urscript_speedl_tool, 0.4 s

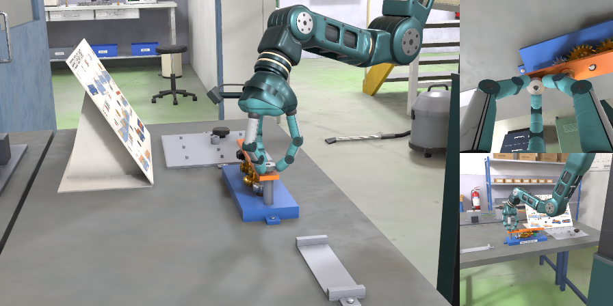R 59 331 1073, -1 100 0, 62 1 78, 23, tips 0 -19 152, 16 9 151, -18 10 152. Camera 429, -1 28 96, 100 2 0

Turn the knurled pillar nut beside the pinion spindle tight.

speedl(in_tool([-0.001, 0.000, 0.000, -0.01, 0.00, -0.74]), a=5)
rq_move(208)
set_thumb([0.000, -0.022, 0.008])
set_index([0.019, 0.010, 0.008])
set_middle([-0.025, 0.015, 0.010])
